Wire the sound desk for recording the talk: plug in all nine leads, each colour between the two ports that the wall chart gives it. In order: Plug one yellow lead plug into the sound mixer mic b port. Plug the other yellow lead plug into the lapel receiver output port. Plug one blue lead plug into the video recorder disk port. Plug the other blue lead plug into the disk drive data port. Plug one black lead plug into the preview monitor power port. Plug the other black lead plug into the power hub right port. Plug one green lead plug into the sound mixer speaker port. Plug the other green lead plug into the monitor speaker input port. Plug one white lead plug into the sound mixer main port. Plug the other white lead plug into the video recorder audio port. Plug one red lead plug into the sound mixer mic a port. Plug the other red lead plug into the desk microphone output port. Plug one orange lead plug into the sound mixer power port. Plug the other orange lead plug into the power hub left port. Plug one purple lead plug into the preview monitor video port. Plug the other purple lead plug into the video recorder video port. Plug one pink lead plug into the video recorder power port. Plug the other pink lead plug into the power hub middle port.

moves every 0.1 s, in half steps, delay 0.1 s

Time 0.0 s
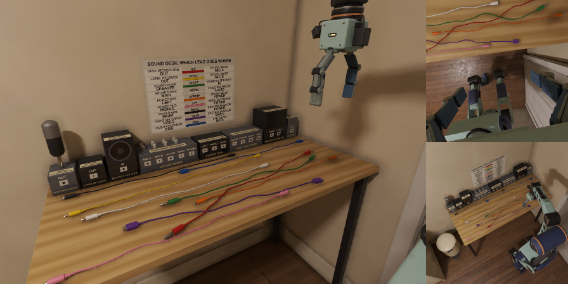C521 R575531396500600500582500557138e586437313

hold
B504499499
B513498496
B526496492
B538493489
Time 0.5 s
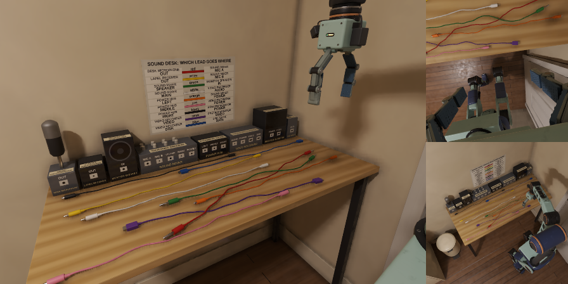C521 R574531401500600500583500556138e583437318

B548491486
B556490483
B560489482
B561488482
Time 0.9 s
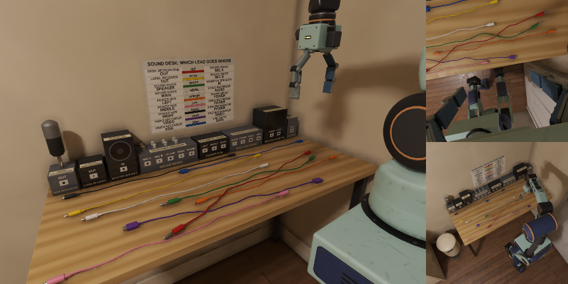C521 R569531424500600500585500552138e575437340

B558489483
B554490484
B547491486
B538493488
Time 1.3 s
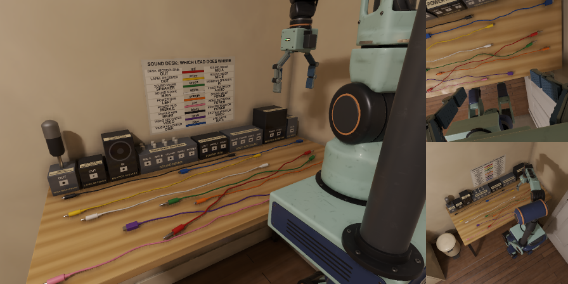C521 R565531448500600500588500548138e567437363

B526495492
B513498496
hold
hold
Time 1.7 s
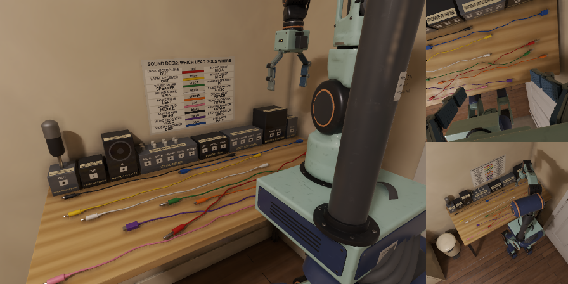C521 R564531455500600500589500546138e565437370

hold
hold
hold
R500502500500502500460
R496510505500508500460
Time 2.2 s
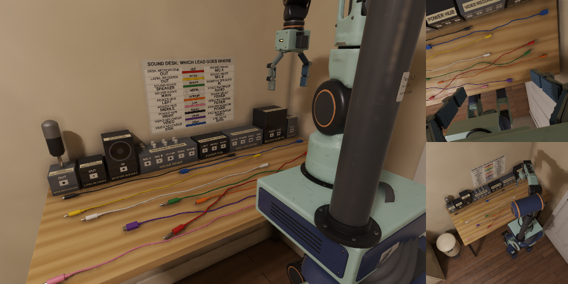C521 R564531454500600500589500546138e565437370

R492522512502516501460
R486534517504526501460
R482544522504532501460
R481548525504536501460
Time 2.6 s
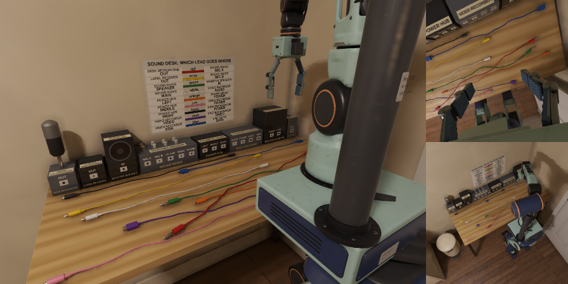C521 R562538458500600502596500529093e564437374

R481550525506536502460
R482548524506536502460
R482548524506538500460
R481550525506538500473
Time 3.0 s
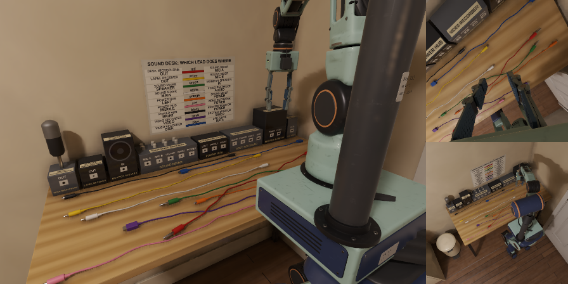C521 R558549463500600505600500501035e562439382

R481550525506538500500
R482548524504538499500
R482548524504536499500
R481548525504536499500
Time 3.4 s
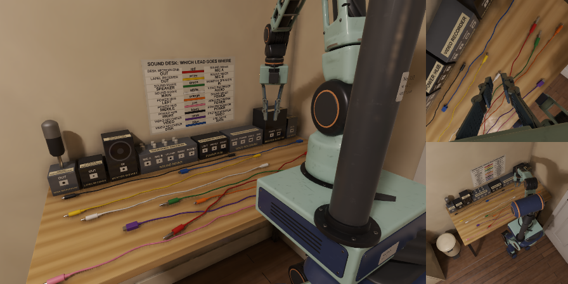C521 R554560469503600508596499472023e559441391

R481548525504538499500
R481550525507538498500
R482550524507538498500
R482548524505538497500
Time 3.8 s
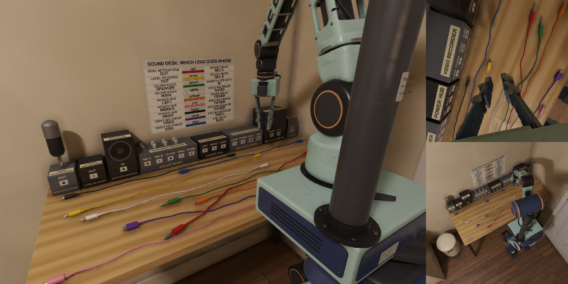C521 R549571474507599510584500446023e553446400

R481548525505538497500
R482550524503536497500
R482548524503534497500
R486538518503528499500
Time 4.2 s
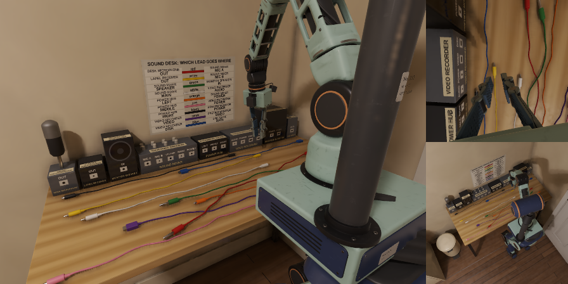C521 R546582480512599510566499425023e545453409

R489528513503522499500
R495516509503514499500
R497508503503506499500
R499502502502502501500
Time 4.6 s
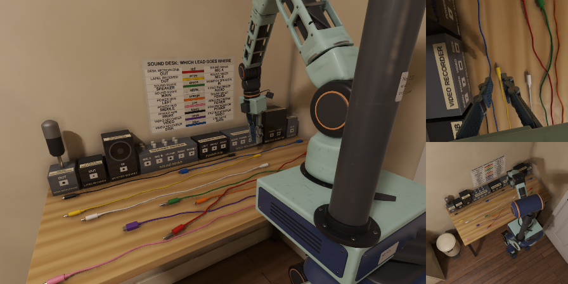C521 R544586482515598509556500417023e541456413

hold
hold
hold
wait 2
R503520497500502500497
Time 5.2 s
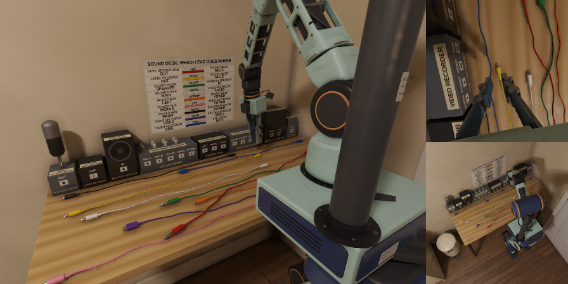C521 R544586482514599510556500417023e541456413

R506540496500506500500
R507558498500506500500
R507564498500506500500
R505554497
